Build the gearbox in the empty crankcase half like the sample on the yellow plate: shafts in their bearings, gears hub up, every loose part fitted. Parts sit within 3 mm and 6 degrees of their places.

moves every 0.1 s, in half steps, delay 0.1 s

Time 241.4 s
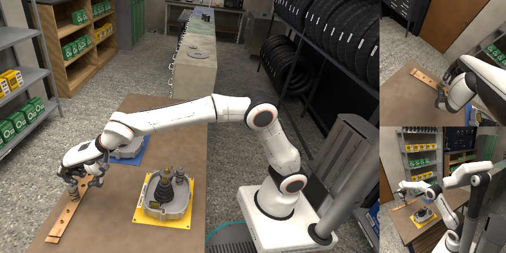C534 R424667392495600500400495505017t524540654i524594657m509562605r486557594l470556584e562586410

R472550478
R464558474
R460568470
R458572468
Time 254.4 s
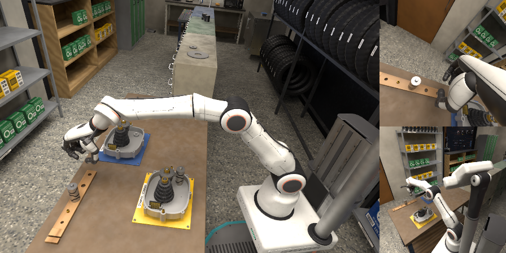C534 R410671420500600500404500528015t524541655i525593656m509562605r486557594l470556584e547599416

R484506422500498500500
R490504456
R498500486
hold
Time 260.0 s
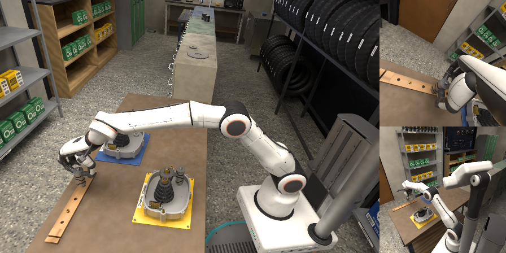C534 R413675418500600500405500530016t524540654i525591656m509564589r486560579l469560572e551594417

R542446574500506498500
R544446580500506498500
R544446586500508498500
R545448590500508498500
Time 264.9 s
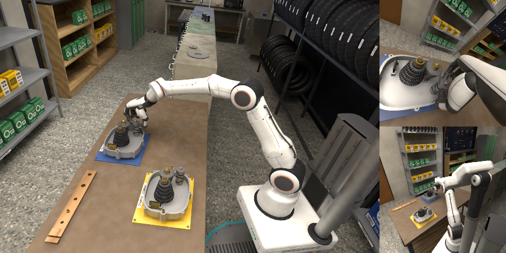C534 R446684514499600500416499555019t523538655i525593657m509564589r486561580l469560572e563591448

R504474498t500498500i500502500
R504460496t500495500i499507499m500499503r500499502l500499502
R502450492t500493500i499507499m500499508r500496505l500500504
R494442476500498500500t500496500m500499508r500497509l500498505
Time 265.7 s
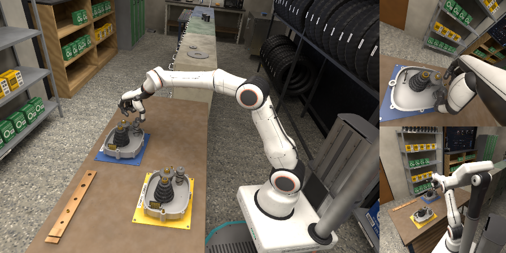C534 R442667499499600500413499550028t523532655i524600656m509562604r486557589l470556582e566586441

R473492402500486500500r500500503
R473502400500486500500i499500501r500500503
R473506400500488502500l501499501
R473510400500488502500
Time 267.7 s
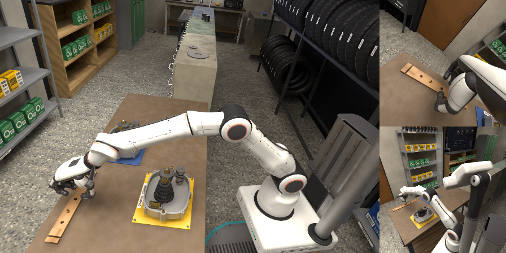C534 R410692395496600501400496506027t523532655i523600657m509562605r486557593l470555585e546600409

R498502490498498502500
hold
hold
hold
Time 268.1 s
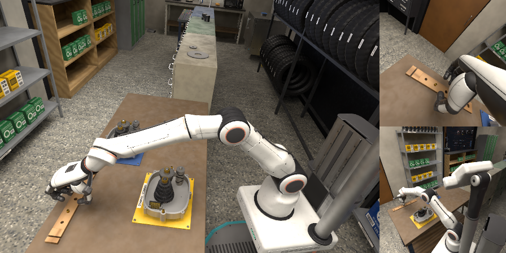C534 R410692393496600500400496506027t523532655i523600657m509562605r486557593l470555585e546601409

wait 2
R502498504
hold
R502498504
hold
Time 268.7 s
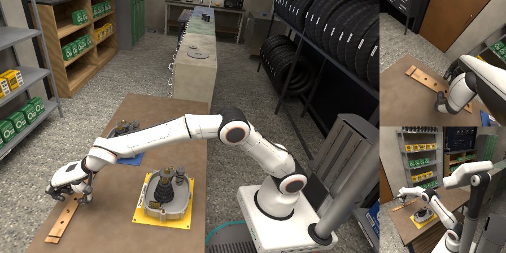C534 R410692394496600500400496506027t523532655i523600657m509562605r486557593l470555585e546601409

hold
hold
R488510498t501508500i501494500
R476520496t501513500i502488500
R476530496t500503499i500498499
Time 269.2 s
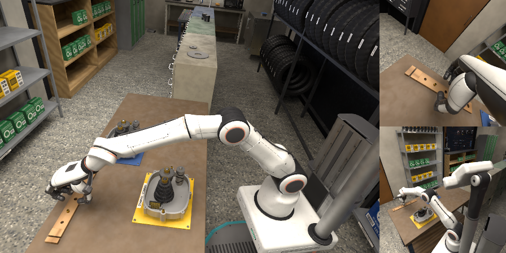C534 R408694394496600500400496506021t524537655i524597657m509562605r486557593l470555585e543604409

R484528496t501506498i501495497m500500497r500500497l500501497
R494528498t500499500i500496500m500500501r500500501l500501500
R498526500t500501501i500496501m500500501r500500501l500500501
R502522502t500501501i500497501
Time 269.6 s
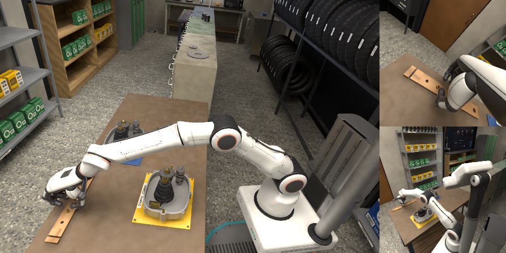C534 R405701393496600500400496506012t524542654i525590656m509562604r486557593l470556584e540609408

R502514502t500504500
R502506500t500503499i500496499m500500499r500500499l500500499
Rt501508497i502491497m500500496r500500496l501500496
Rt500499500i500499500m500500501r500500501l501500500
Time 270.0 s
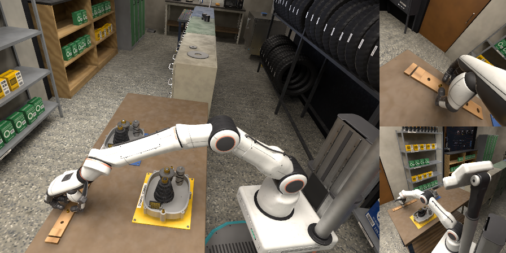C534 R405704393496600500400496506008t524545654i525587656m509562604r486557593l470556584e540609408

Rt500499501i500503501r500500502
Rt499499502i499500502l500500502
Rt500504501i500496501
Rt500506500
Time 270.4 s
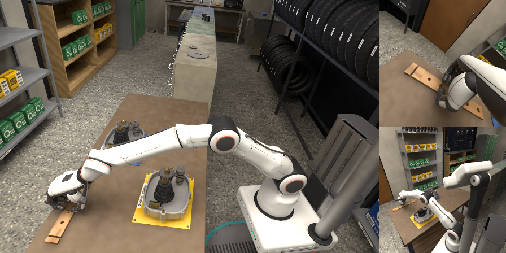C534 R405704393496600500400496506006t524546655i525585657m509562606r486557594l470556585e540609408

Rt500506500i501495500
Ri501494500
Rt500503500i501494500
Rt500503500i500494500
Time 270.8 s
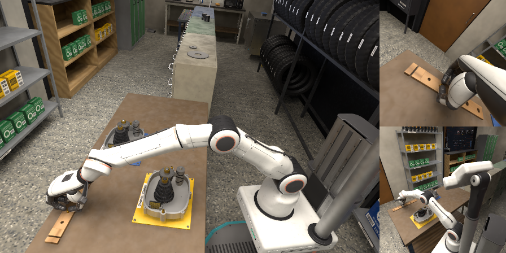C534 R405704393496600500400496506000t524553655i526578657m509562606r486557594l470555585e540609408

Rt500500499i500498499
Rt501502498i501497497m500500497r500500497l500500498
R502500502m500500495r500500496l500500496
Rt501505498i501496498r500500496
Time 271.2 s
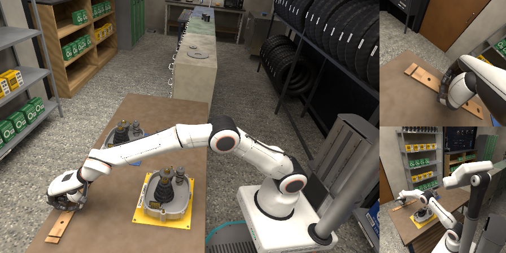C534 R405704393496600500400496506000t524553654i527576656m509562604r486557592l470556584e540609408

Rt500506498m500500495r500500496l501501496
Ri500495498m500500495r500500496l501501496
Rt501506497i501494497r500500496
Rt501507497i501493497m500500496r499501496l500501497
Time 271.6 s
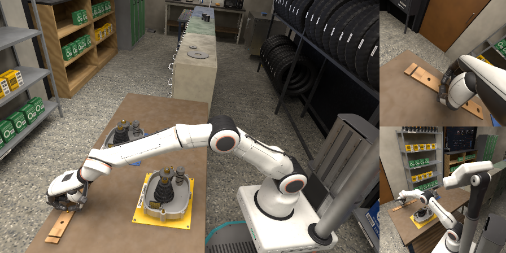C534 R405704393496600500400496506000t524553655i526576657m509562597r486557587l470557578e540609408

R502496500m500500496r499501497l500501497
R502490500t501508496i501492496m500500496r499501497l500501497
R502480502m500501496r500501497l500501497
R502468506
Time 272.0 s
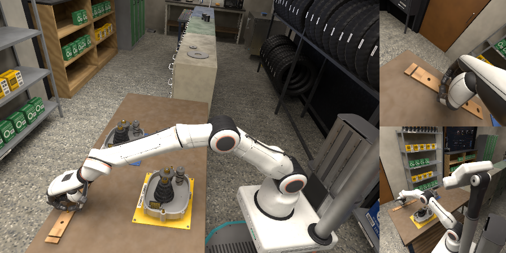C534 R405703393496600500400496506000t524553655i526576657m509562592r486558583l469558575e540608409

R506462512500498500500m500502498r500502498l500501498
R510464524500494500500
R516468540500490500500
R520470556500486500500m500500499r499502499
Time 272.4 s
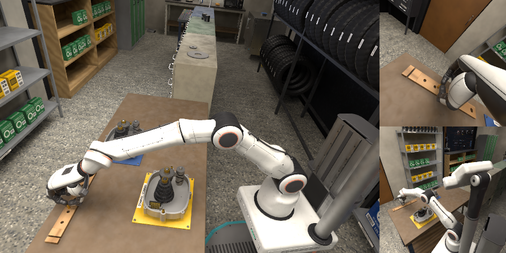C534 R406696397495600500400495503000t524553655i526576657m510564590r486560580l469559572e543604411

R524472566498484498500
R526474576498484498500
R528476582498482500500
R533478590498478500500
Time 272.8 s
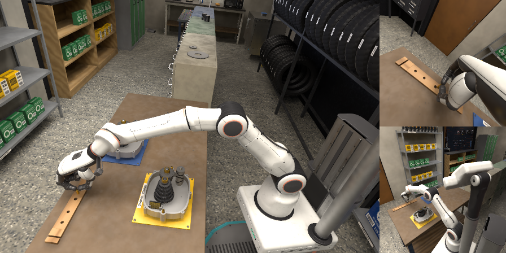C534 R411690412495600500401495491000t524553655i526576657m510564589r485561580l469559572e548598420

R537478600500476498500
R537480604498476498500
R537482602498476498500
R535484604498476498500
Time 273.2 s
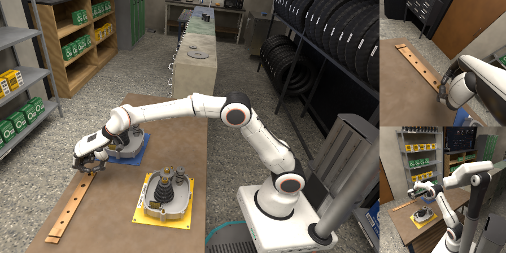C534 R419686434495600499404495473000t524553655i526576657m510564589r485561580l469559572e551595431

R535484604498476498500
R537490604498476498500
R537492602498476498500
R535498594500478498500
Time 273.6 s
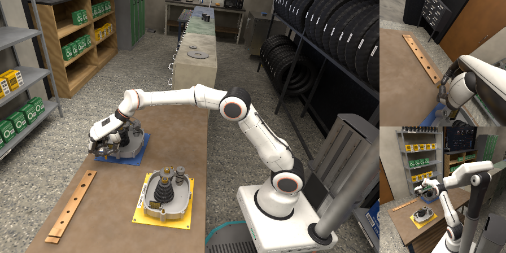C534 R426683456495600498411495455000t524553655i526576657m510564589r485561580l469559572e552598442

R528500576500482498500
R518502544
hold
hold
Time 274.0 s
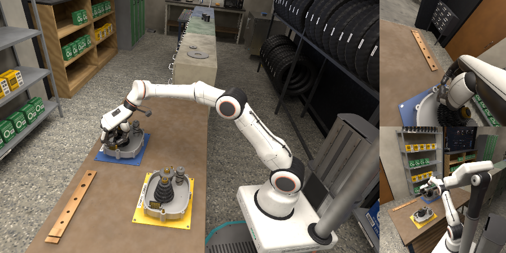C534 R431683470495600497416495446000t524553655i526576657m510564589r485561580l469559572e551602448

hold
hold
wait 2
R502498498
R502498496
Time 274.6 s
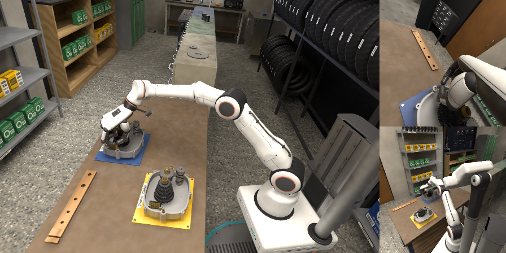C534 R431683470496600498416495446000t524553655i526576657m510564589r485561580l469559572e551602448

hold
hold
hold
R504506502494498498500
R504514504488498496500
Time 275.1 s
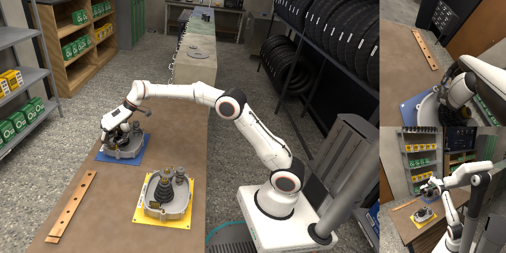C534 R431683469496600497416495446000t524553655i526576657m510564589r485561580l469559572e550603449

R504518504490500496500
R502514500
R502510498
R502508498
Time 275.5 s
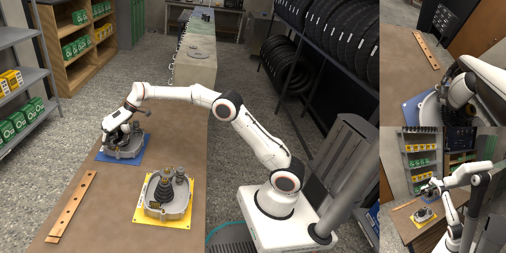C534 R431687470498600492416494446000t524553655i526576657m510564589r485561580l469559572e549606451

R502506498
R502504498
hold
hold
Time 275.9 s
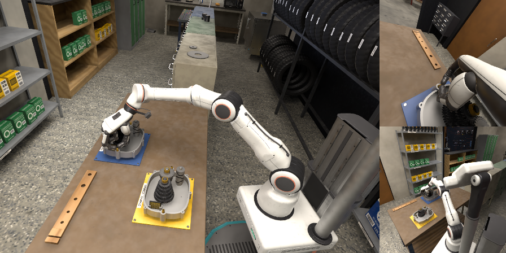C534 R431689470498600492416494446000t524553655i526576657m510564589r485561580l469559572e548607451

hold
Rt501504498i501496498
Rt501500500i500499500
R502496498t500499500i500501500
R502492498t500498500i500502500
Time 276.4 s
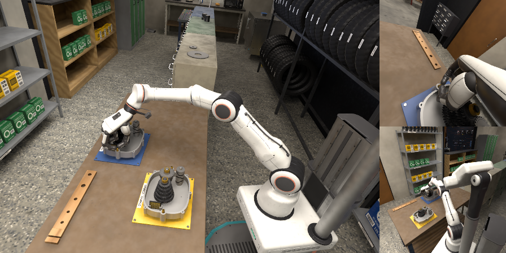C534 R431689470498600492416494446000t525553655i526576657m510564589r485561580l469559572e548607451

R502484498t500497500i500503500
R502476500t500493500i499509500m500498507r501497504l501498505
R504464500t499490501i498513500m500499508r500498504
R508452498t499493500m499499508r500497509l501498508
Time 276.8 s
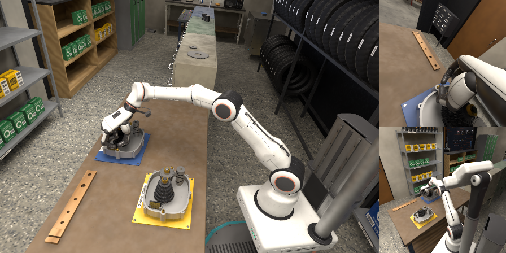C534 R431685470498600492416494446004t525547655i526583657m510562593r486559582l469558575e549605450

R516440496m499500509r500499506l501499506
R524434494t500500499m499500508l500500504
R534426490m500499505r500500503l500500502
R544420488i500499499m500500503r500500503l500500502
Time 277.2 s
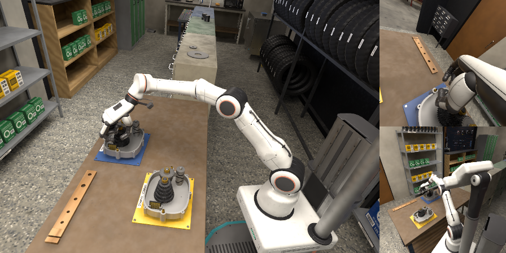C534 R435672469498600492416494446013t524542654i524591657m509562603r486558589l469556582e554598448

R554416486r500500503l501500502
R558418486r500500503l501500502
R562420486r500499502l501499501
R564424486
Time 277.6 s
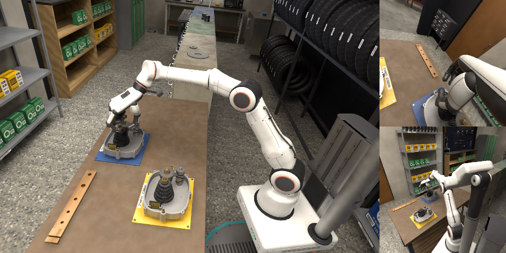C534 R446654466497600492416493446012t524543654i524591656m509561605r486558593l470556584e566587443

R562436484
R552454486
R530476492
hold
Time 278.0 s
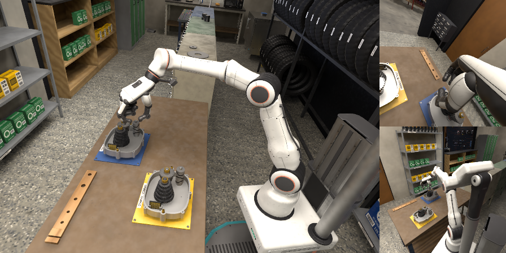C534 R458642463497600492416493446012t524543654i524591656m509561605r486557594l470555584e576580439

R502500500
hold
hold
hold
